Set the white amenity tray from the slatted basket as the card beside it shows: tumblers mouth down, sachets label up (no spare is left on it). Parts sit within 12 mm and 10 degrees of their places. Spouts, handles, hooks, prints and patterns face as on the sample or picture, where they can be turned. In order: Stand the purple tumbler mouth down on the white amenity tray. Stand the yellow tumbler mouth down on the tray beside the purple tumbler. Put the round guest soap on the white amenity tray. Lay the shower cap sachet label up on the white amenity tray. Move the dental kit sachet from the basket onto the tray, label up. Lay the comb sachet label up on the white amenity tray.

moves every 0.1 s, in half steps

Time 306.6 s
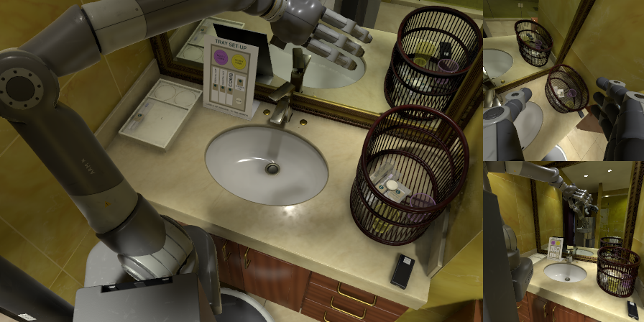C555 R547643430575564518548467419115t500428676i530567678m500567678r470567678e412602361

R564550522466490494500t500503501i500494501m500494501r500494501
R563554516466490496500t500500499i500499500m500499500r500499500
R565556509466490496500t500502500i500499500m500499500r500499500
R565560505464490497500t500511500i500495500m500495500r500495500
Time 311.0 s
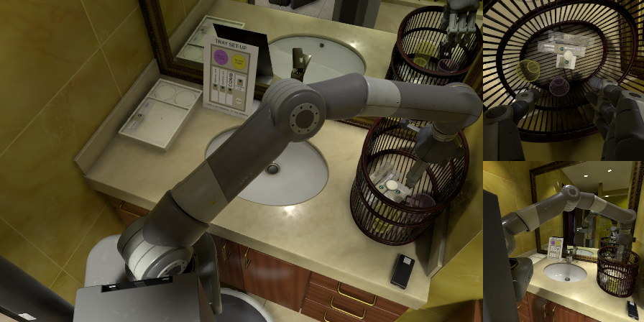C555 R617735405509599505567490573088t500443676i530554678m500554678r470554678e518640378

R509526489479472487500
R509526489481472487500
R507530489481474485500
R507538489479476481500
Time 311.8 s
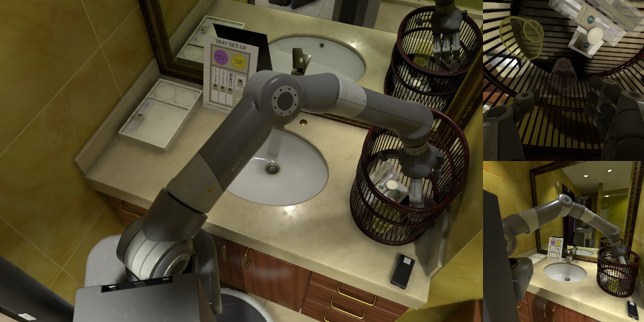C555 R621755400538591482542501591088t500443676i530554678m500554678r470554678e510646393

R502552494488498475500
R500536496493500482500
R500518496
R500506498500500496500
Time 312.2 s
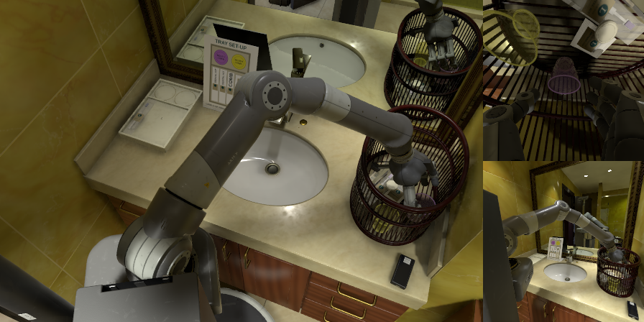C555 R622762399548585478541500591088t500443676i530554678m500554678r470554678e505652400

hold
hold
R504516502500508500500
R510534501500512500500
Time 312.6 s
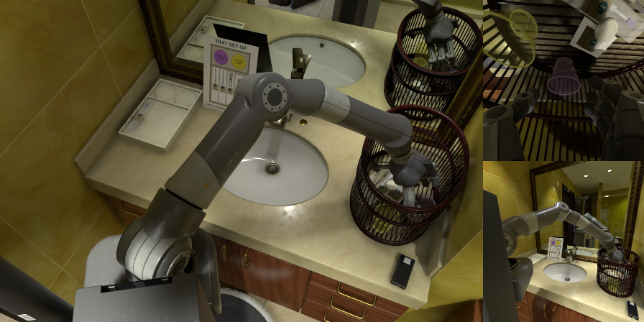C555 R622764399547585476545500590088t500443676i530554678m500554678r470554678e505654401

R508546499500510500500
R504548498
R500546500
R498540500500500500500
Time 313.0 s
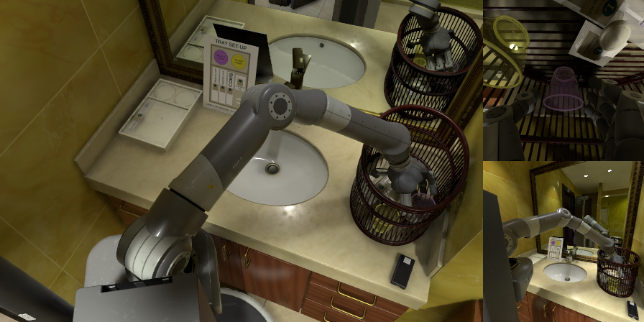C555 R623774399547585475547500588088t500443676i530554678m500554678r470554678e508663402

R498524502
hold
R500498500
Rt500504500i500496500m500496500r500496500
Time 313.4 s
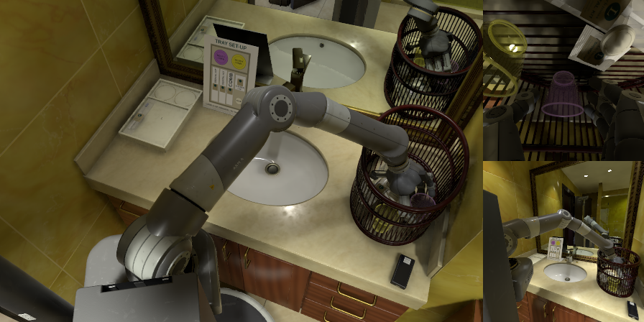C555 R623776399547585475547500588088t500443676i530554678m500554678r470554678e508666402

Rt500512500i500488500m500488500r500488500
Rt500512500
Rt500512500i500488500m500488500r500488500
Rt500511500i500495500m500495500r500495500
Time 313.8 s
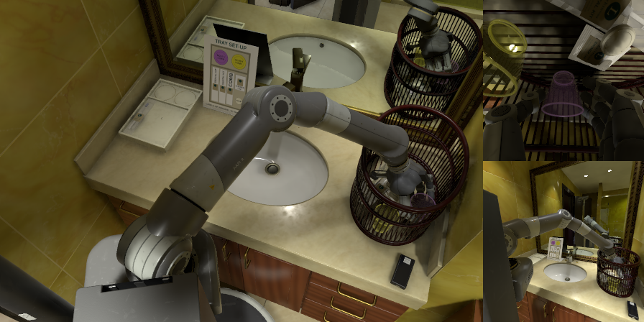C555 R623776399547585475547500588063t500455676i530541678m500542678r470541678e508665402

Rt500503500
Rt500505499i500497499m500497499r500497499
Rt500506499i500496499m500494499r500495499
hold
Rt500508498i500496499m500493499r500495499
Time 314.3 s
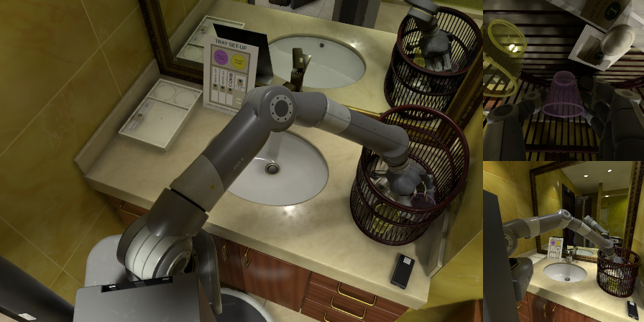C555 R623776399547585475547500588060t500458676i530537677m500541678r470540678e508665402

Ri500497500
Rr500495499
Rt500507499
R500494500
R498474502505500508500
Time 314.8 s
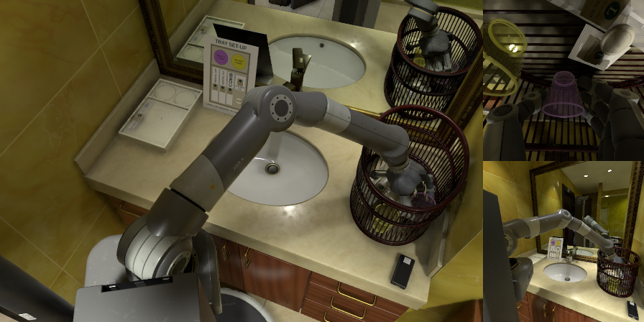C555 R623775399546585475547500588059t500458676i530535677m500541678r470540678e508665402

R498448504509500515500
R498420504512500521500
R497400508514500527500
R497390510516500529500
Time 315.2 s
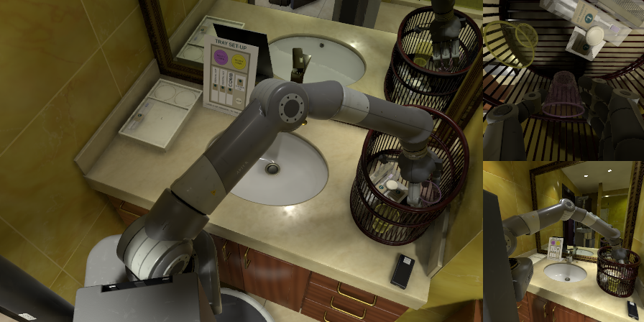C555 R622757401531594483547500588059t500458676i530535677m500541678r470540678e513652393

R497386508514500527500
R496388506512500523500
R497388508512502521500
R496388506509502519500
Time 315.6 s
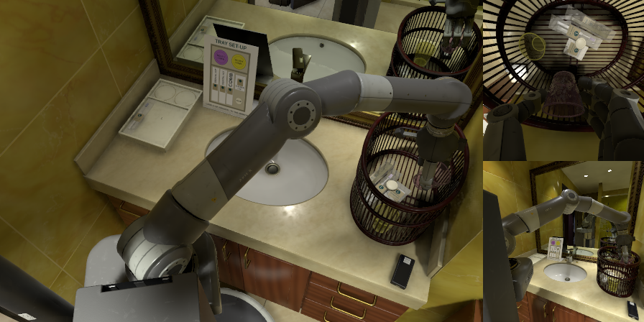C555 R621733403515598492548500588059t500458676i530535677m500541678r470540678e517644382

R498388504509500517500
R494390502511500515500
R490396499515502515500
R483414487523502510500e498460466
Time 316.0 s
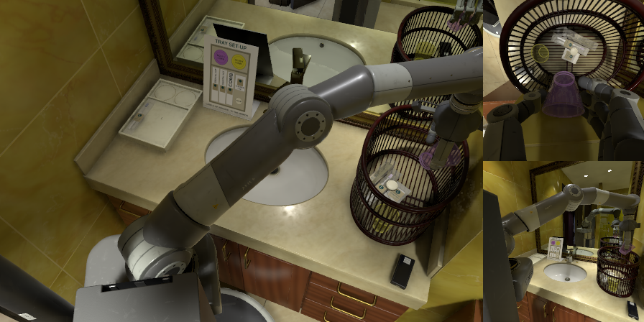C555 R619710403505600502548496588059t500458676i530535677m500541678r470540678e521640374

R478436475528502504500
R472466468532504500500
R469490464534504498500
R467506462536504493500
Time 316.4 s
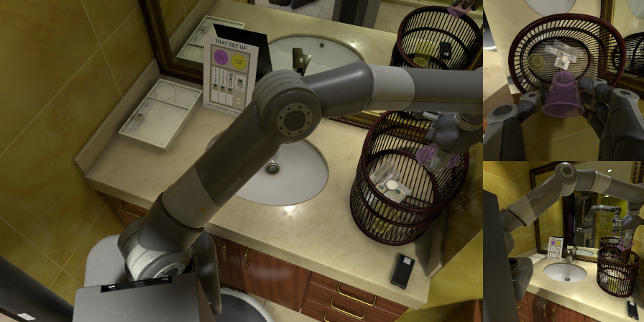C555 R614704398506597523550477584059t500458676i530535677m500541678r470540678e514624365

R467510462535506491500
R465510460535506491500
R467512458536504493500
R467514458536504493500
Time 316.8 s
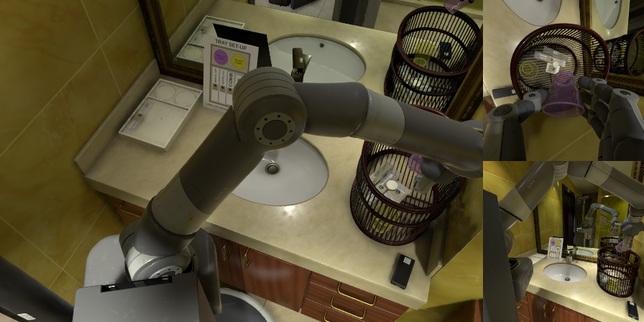C555 R606707389514585551550450570059t500458676i530535677m500541678r470540678e506611352

R467514460536504493500
R455516459536506493500
R443520456534508496500
R427524457524508502500
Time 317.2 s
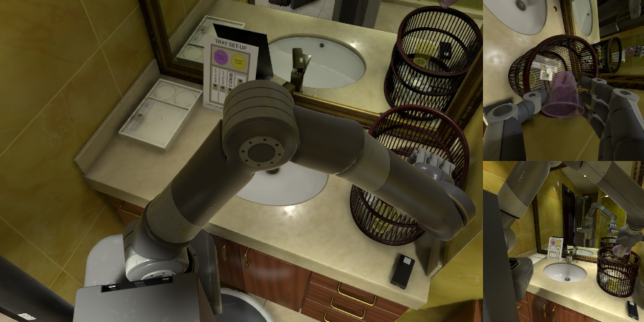C555 R595711380521569569551432552059t500458676i530535677m500541678r470540678e502605339

R411528462515508509500
R402534469507506514500
R402538475499504518500
R409548484496502524500
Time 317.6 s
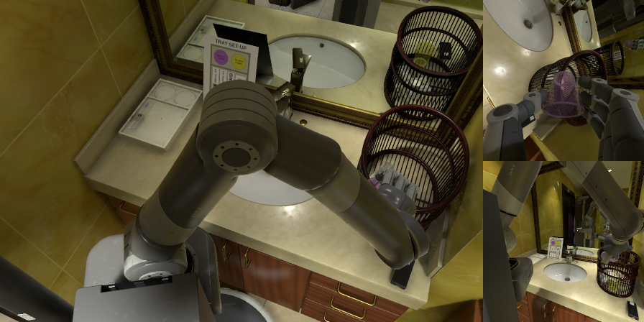C555 R574718374518568571560435547059t500458676i530535677m500541678r470540678e495600335

R415562494492498531500
R430570503492496535500
R443574510493492539500
R449578516493490539500
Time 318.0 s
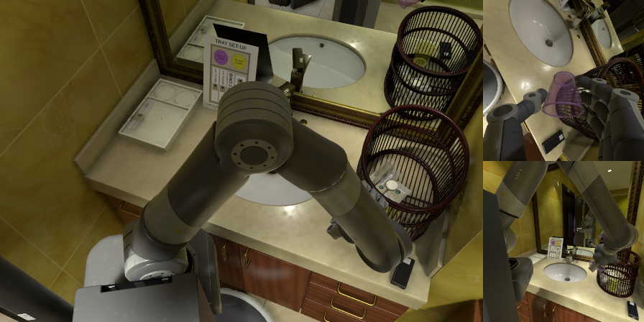C555 R559734375497573568573455552059t500458676i530535677m500541678r470540678e500604337

R453578517493490537500
R453576517493492537500
R453574515493492537500
R453576515493492537500
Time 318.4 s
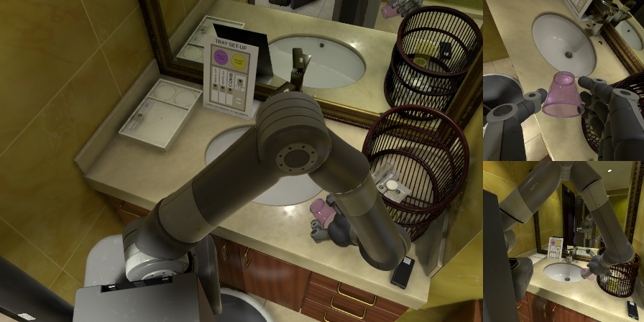C555 R548751378472572563579480558059t500458676i530535677m500541678r470540678e514615343

R453578517492492535500
R455582519494492530500
R461584521496494524500
R469584520497496514500
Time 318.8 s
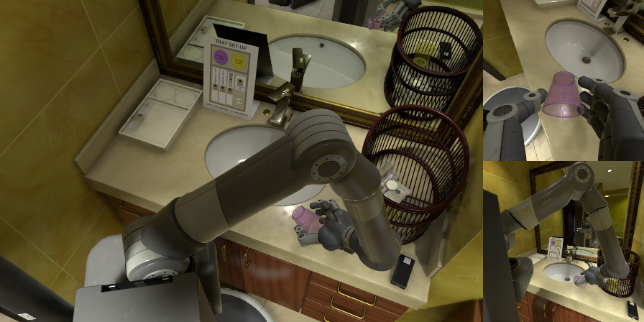C555 R538769383453567558578499563059t500458676i530535677m500541678r470540678e527632350

R477580518
R487564513
R494544506
R498522502
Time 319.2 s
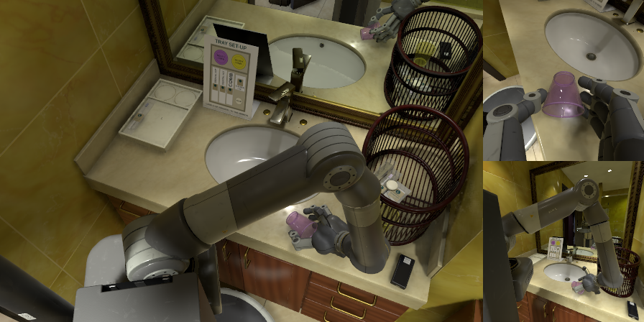C555 R536782385452566558577500563059t500458676i530535677m500541678r470540678e533644352

R500508500
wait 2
Rt500506499m500494499r500496500
R500500500t500503500m500497500r500498500
Rt500499500m500501500r500501500
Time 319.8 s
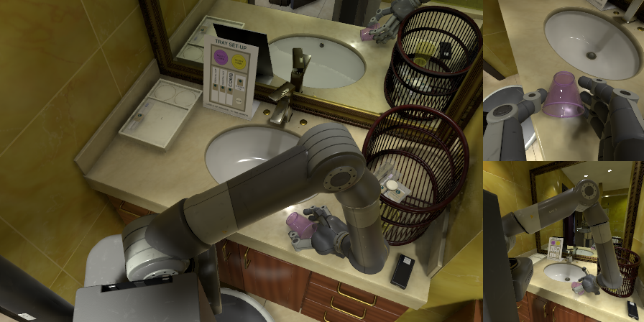C555 R536782385453567558577500563060t500458676i530535677m500541678r470540678e533644353

R500498500t500498500i500502500m500502500r500502500
Rt500497500i500504500m500503500r500503500
R498498500t500496500i500505500m500504500r500504500
R498498502494500496500t500490500i500515500m500510500r500510500
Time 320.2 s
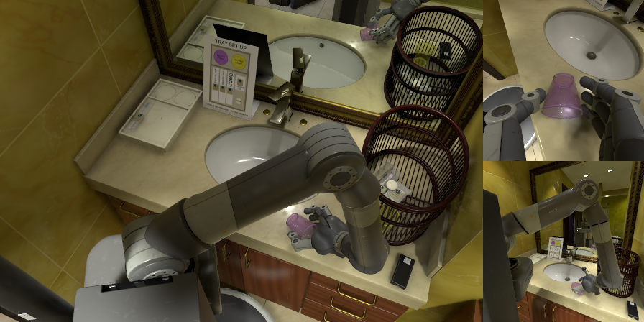C555 R536782385453567557577500563067t500454676i530539677m500545678r470544678e533644352

R496500504487500489500t500487500i500517501m500512500r500512500
R492500507479500483500m500509500r500510500e460460551
R492498507472500480500i500507500
R493496509472500476500
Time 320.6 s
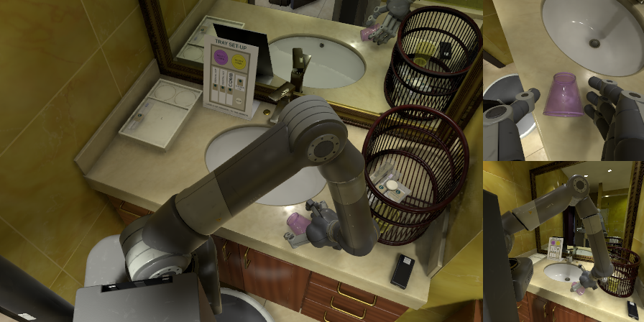C555 R535782386463581545578500563089t500443676i530554678m500555678r470555678e525636362

R495496508472500476500t500499500
R495498508470500476500i500501500
R493500509468500476500
R491500511470498476500
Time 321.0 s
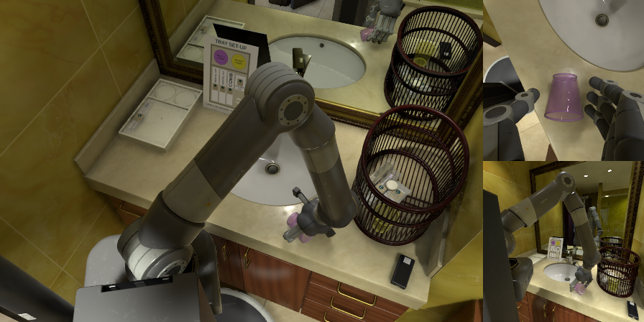C555 R534782388479594526578500563089t500443676i530555678m500555678r470555678e511627374

R491498511470498476500t500503500i500498500m500497500r500498500
R493500509470500476500m500499500
R491502509470500474500m500498500
R491504511470500474500t500503500r500498500
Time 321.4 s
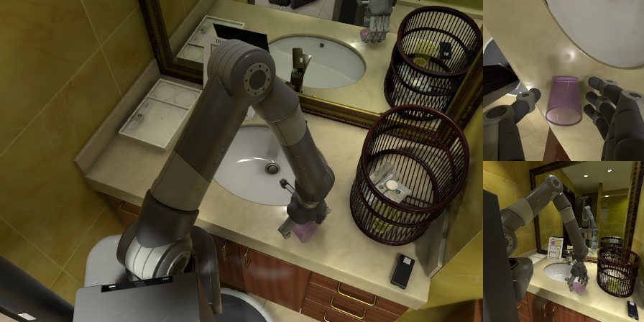C555 R532783389496600505578500563085t500445676i530554678m500554678r470553678e495624388

R491504511468500476500t500501500i500499500r500499500e405518577
R493504511468498476500e403528573
R495504510470498476500e393542576
R493506509470500476500e383558577
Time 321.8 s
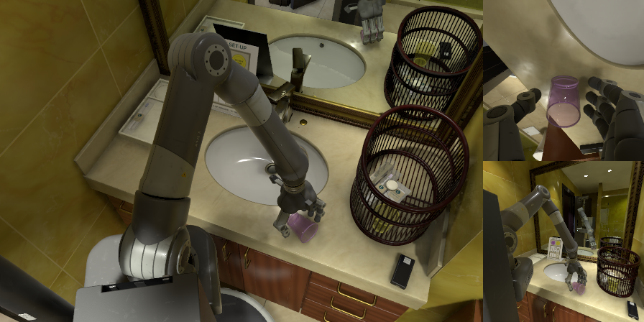C555 R531783390514598483578500563084t500446676i530553678m500553678r470553678e474630404

R491508509470500476500e377570573
R493508509470498476500e370586565
R495506508472498478500e373594553
R494504506477500482500e398582535
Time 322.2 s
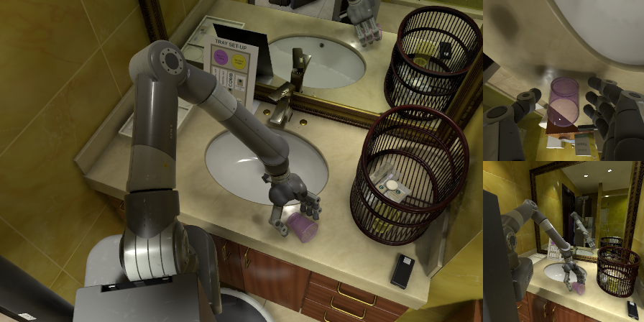C555 R530784392529589464578500563084t500446676i530553678m500553678r470553678e448646417

R496502504485500487500
hold
R500502498498500498500
hold
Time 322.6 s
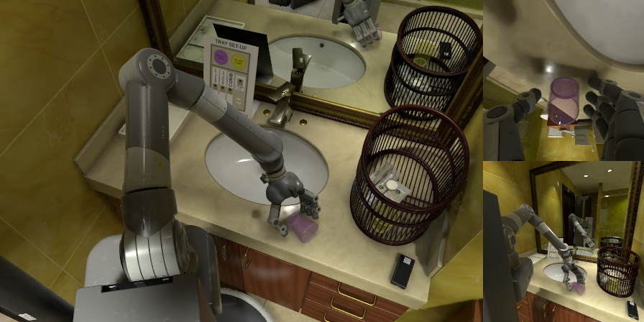C555 R530784392533585460578500563084t500446676i530553678m500553678r470553678e439654419

hold
R504500498
R508500493t500504500i500496500m500496500r500496500
Rt500512500i500488500m500488500r500488500
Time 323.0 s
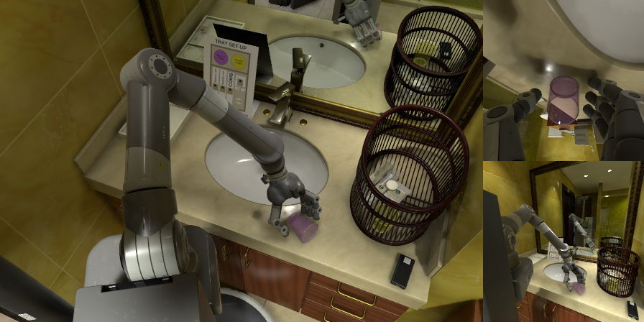C555 R531784391533585460578500563081t500447676i530551678m500551678r470551678e440654420

R502500498t500512500i500488500r500488500
Rt500512500i500488500m500488500r500488500
Rt500507500i500494500m500494500r500494500
Rt500503500i500498500m500498500r500498500
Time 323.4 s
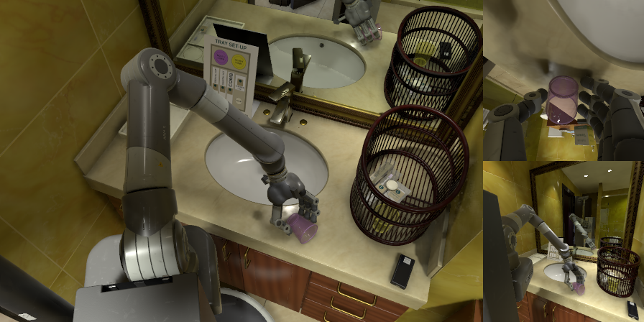C555 R531785391533585460578500563057t500459676i530539678m500539678r470539678e440654420

Rt500505499i500498499m500498499r500497499
Rt500507498i500497499m500497499r500496499
hold
Rt500507499i500496500m500495500r500494500
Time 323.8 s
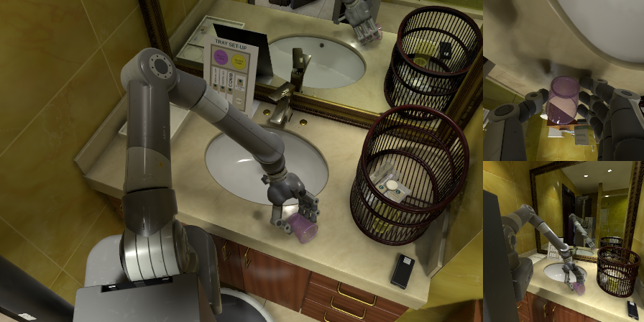C555 R531785391533585460578500563053t500462675i530536677m500538678r470539678e440654420

Rm500495499
hold
Rt500507499i500498500m500494499r500493499
R500496500
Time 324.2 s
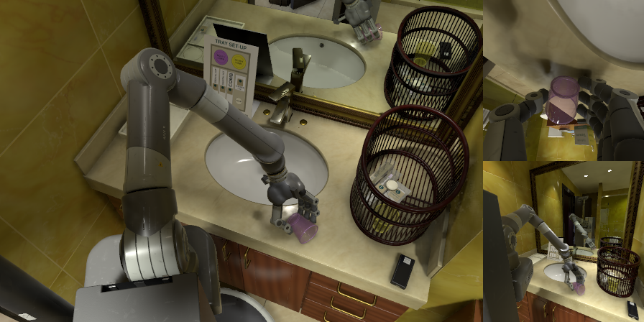C555 R531784391533585460578500563052t500462675i530534678m500537678r470538678e440654420

R500476500504500504500r500494499
R500452500509500507500
R496434506515502513500
R487428521521502515500e528398448
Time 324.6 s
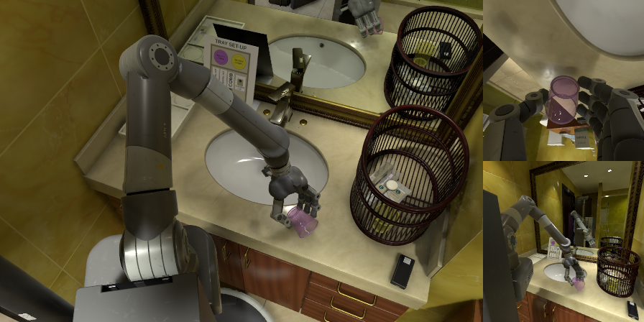C555 R530773393527591467578500563052t500462675i530534678m500537678r470537678e445641414

R475440548527506514500
R461458571529510514500
R454470584529510512500
R452476586529510512500
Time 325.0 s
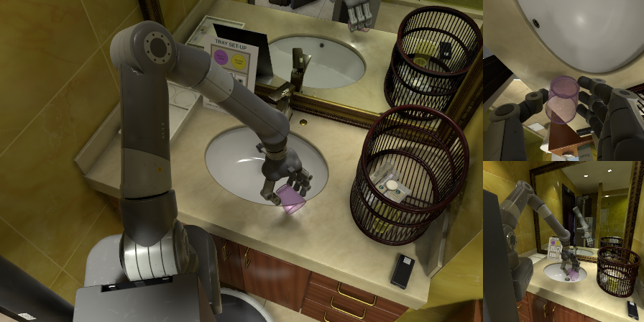C555 R521765409516598487582494557052t500462675i530534678m500537678r470537678e447623403

R448478588531512512500
R448478586531512512500
R448480586529510512500
R446482586529508514500e512474471
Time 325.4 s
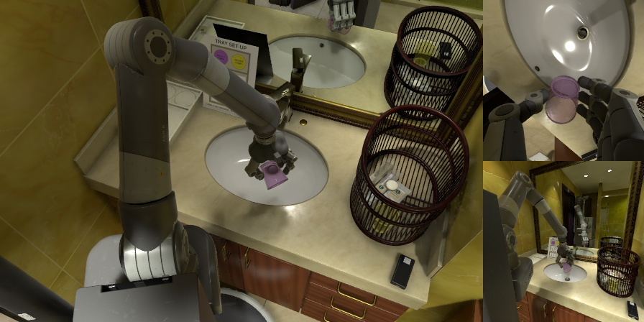C555 R510760428508599507587490548052t500462675i530534678m500537678r470537678e449615395

R442484586529508514500
R440486583527506512500
R440490583527506512500
R438492583525506514500
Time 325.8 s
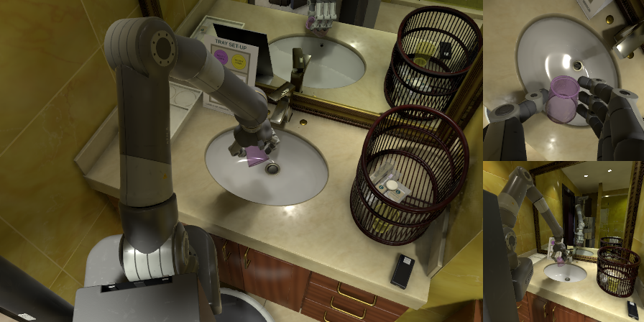C555 R496757447499596527590489541052t500462675i530534678m500537678r470537678e452611391

R436494581525504514500
R434494581525504512500
R433494579523504512500
R433496579523504512500e503512514
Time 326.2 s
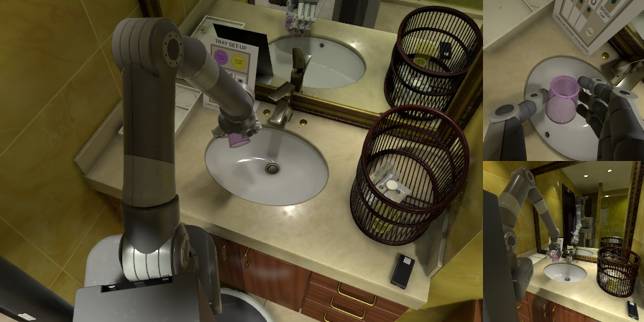C555 R481756465492590543593491537052t500462675i530534678m500537678r470537678e455611391

R434498581523504512500e495518520
R432500581523502512500
R429500579523502512500
R429502577523502510500
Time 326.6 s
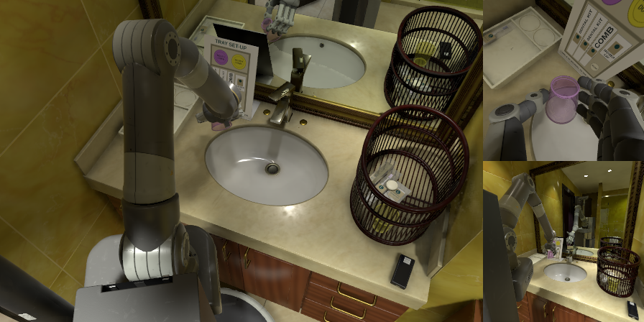C555 R466755483485580557594494534052t500462675i530534678m500537678r470537678e452616396

R429504577521502511500
R425506578521502511500
R425506576521500509500
R425508574521500509500
